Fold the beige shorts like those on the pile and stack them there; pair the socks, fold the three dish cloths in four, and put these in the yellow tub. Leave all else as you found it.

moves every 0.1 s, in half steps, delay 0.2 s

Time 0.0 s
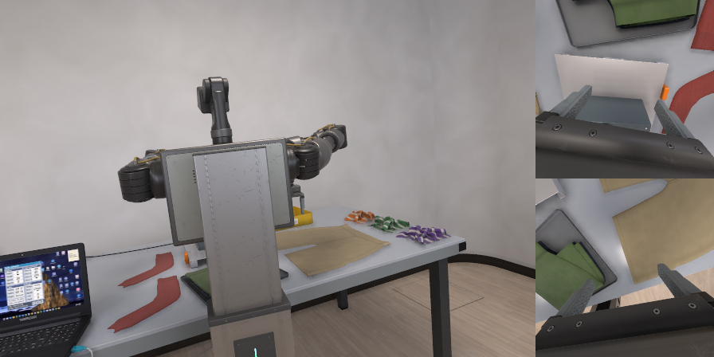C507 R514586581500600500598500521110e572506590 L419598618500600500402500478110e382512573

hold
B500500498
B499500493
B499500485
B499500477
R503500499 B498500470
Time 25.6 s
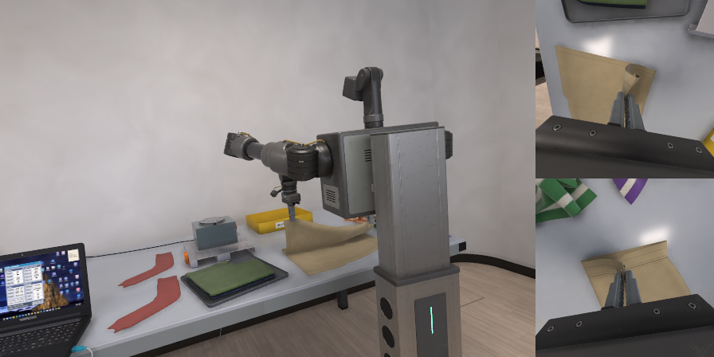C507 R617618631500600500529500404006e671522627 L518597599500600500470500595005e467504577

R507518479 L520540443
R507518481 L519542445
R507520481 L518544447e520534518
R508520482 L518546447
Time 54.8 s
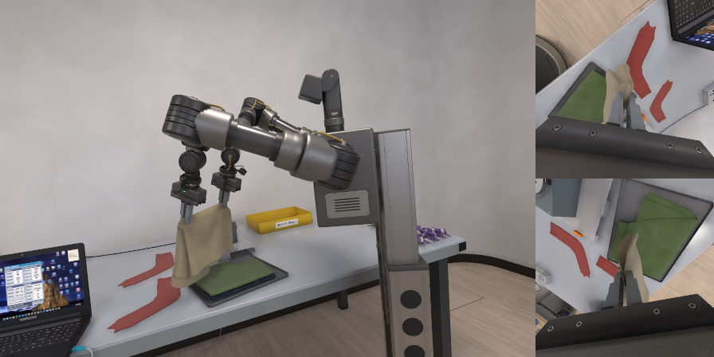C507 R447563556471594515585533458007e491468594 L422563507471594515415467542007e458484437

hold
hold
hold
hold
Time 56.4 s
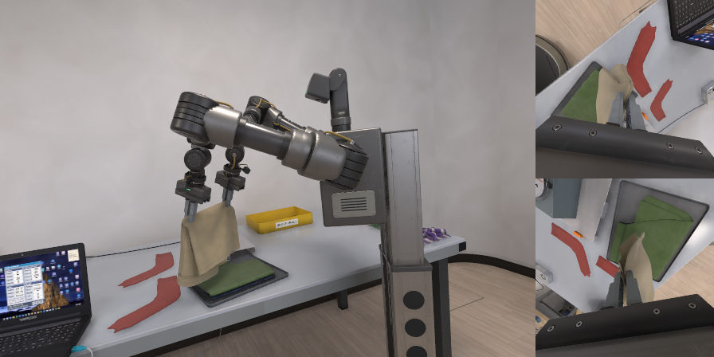C507 R450561555470594516584534459007e491468594 L426562506470594515416466542007e458484437

hold
hold
hold
hold
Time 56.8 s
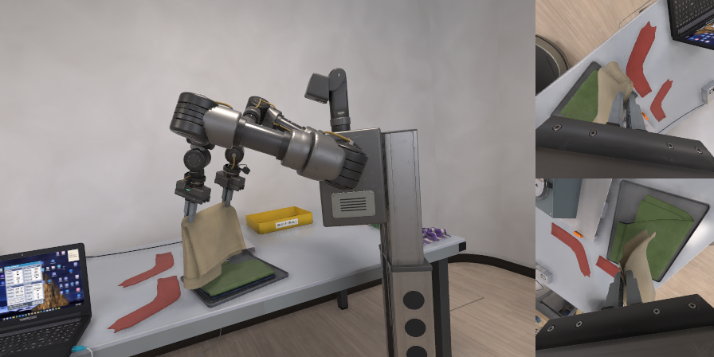C507 R450562555470594516584534459007e491468594 L426562506470594515416466542007e458484437

hold
hold
hold
hold
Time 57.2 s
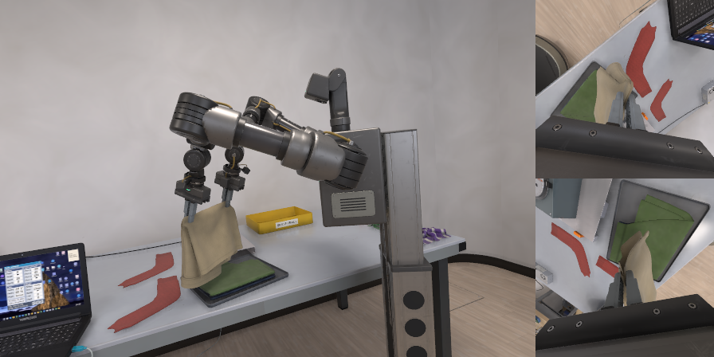C507 R450562555470594516584534459007e491468594 L425562506470594515416466542007e458484437

hold
hold
hold
hold
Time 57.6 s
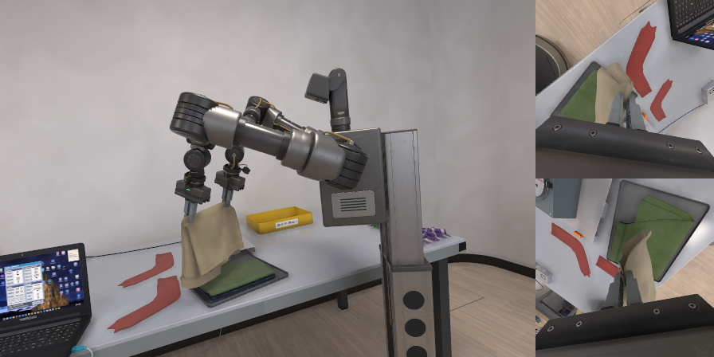C507 R450562555470594516584534459007e491468594 L425562506470594515416466542007e458484437

R502498510500504500500 L497498512500502500500
R502498519502506501500 L493498525502506501500
R502498529502510501500 L487498542501510503500
R503498537501512503500 L484496554501514503500
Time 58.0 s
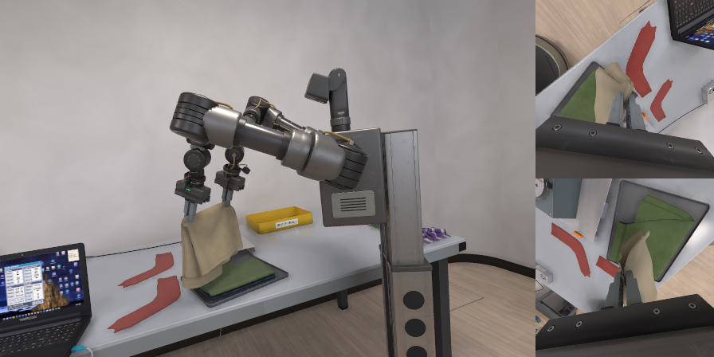C507 R450562555470594516584534458007e491468595 L425562507470594515416466542007e458484438

R503498541503514503500 L483496560501516503500
R503496541503516503500 L483496560503514503500
R502496538503516503500 L482496558503514503500
R504496539501514503500 L483496556503514503500
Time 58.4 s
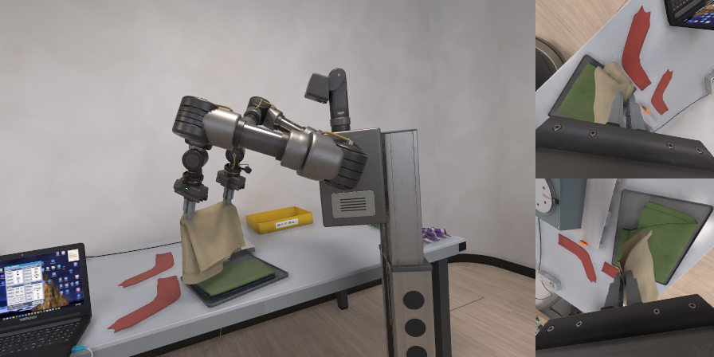C507 R451561562470593519580536452007e492468598 L422561516470594519420465549007e457485445

R504498539504514502500 L483496556503516503500
R503498541504516502500 L484496559503516503500
R504498539503516503500e515486507 L482496558503514503500
R504496539501514503500e521476503 L482496558503514503500
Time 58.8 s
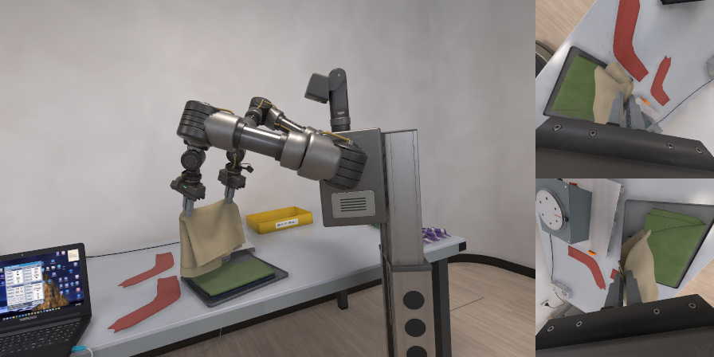C507 R451561570470593524574538444007e494468602 L418561528471593523426463557007e457487455

R504496539501514503500e519480507 L482496558503514503500
R504496539503516503500 L483496556503514503500
R504496539503516503500 L482498558503514503500
R502496538504514502500 L482496558503516503500
